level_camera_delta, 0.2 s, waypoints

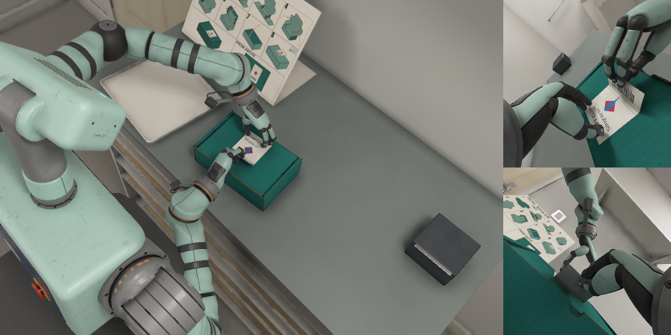R 6 1011 663, 53 56 64, 36 -83 43, 0, tips 13 38 103, 18 43 105, 4 45 104. L 53 1016 725, -1 100 -1, -79 0 62, 40, tips 13 -13 104, 18 -65 105, 3 -66 105. Base. Camera 1110, 3 85 53, 100 -4 0

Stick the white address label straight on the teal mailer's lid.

R499500501500500500500t504527485i497471480m500486490 L501510500500500499499t500499500i500500500 B500500500
